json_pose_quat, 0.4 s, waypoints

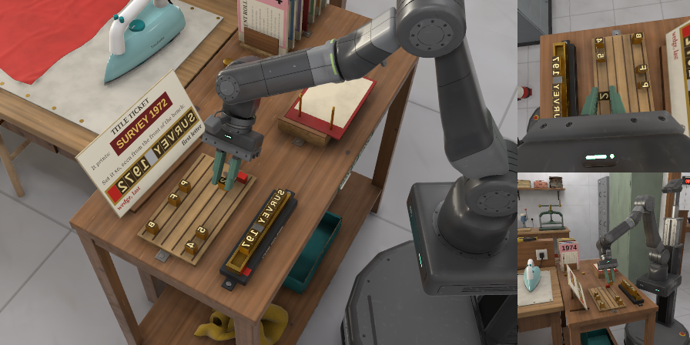R 599 -30 87, 25 46 -85, 86 -52 -3, 20. Base. Camera 533 725 1124, -1 -60 -80, -100 2 -1
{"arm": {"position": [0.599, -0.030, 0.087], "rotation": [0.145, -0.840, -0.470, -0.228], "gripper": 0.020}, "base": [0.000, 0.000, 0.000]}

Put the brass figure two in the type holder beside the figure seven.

{"arm": {"position": [0.586, 0.069, 0.090], "rotation": [0.136, -0.838, -0.473, -0.235], "gripper": 0.012}}
